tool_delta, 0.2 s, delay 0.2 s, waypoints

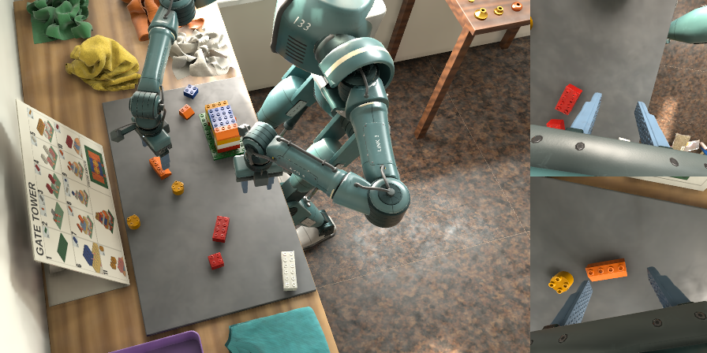R -227 1310 835, 0 100 0, -63 0 78, 82. L 39 1259 715, 0 100 1, 98 0 19, 50. Base. Camera 1373, 4 86 51, 100 -5 0

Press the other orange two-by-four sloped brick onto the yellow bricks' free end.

R510488504500501506500 L404522529500499508500 B499500500
